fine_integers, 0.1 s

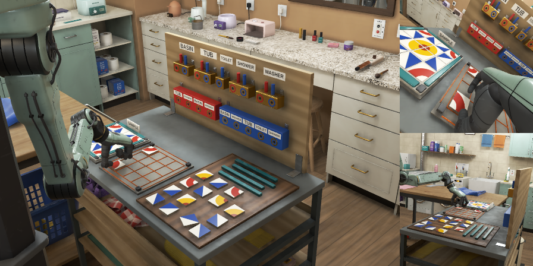R 584 226 26, 2 3 -100, 95 -32 1, 29, tips 22 23 129, 22 89 131, 8 53 80, -14 51 71. Base. Camera -563 -786 893, 78 44 -45, 48 -88 -4
58426,22641,2605,-25391,-18279,-466,2930,2217,2254,12947,2219,8880,13078,779,5306,8031,-1367,5099,7131,0,0,0

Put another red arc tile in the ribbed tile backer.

58646,18583,3815,-25506,-18176,-429,2917,2216,2320,12849,2221,8920,13072,779,5315,8709,-1368,5004,7666,0,0,5
